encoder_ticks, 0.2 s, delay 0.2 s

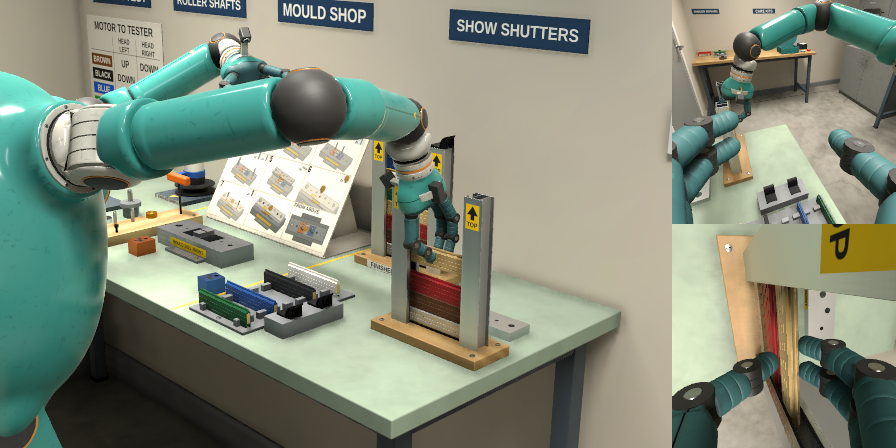R joints 77 105 -75 104 92 -58 30, 470 -506 159, 33 -7 -94, 93 -14 34, 15, tips 0 -13 145, 12 19 149, -12 19 149. L joints 86 16 -22 58 -61 88 -153, 478 -133 375, -47 -86 -21, -87 49 -6, 70, tips 0 44 146, 12 -43 147, -12 -43 147. Torso joints 466. Base. Camera -780 -1282 652, 75 59 -29, 62 -79 0
2927,3240,1197,3227,3098,1383,2385,15,0,-13,145,12,19,149,-12,19,149,3031,2231,1796,2710,1353,3046,302,70,0,44,146,12,-43,147,-12,-43,147,466,0,0,2048

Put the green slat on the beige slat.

2952,3299,1248,3413,3092,1276,2628,13,0,-14,145,12,16,147,-12,15,148,3032,2230,1796,2705,1353,3047,300,70,0,45,146,12,-44,147,-12,-43,147,466,0,0,2048
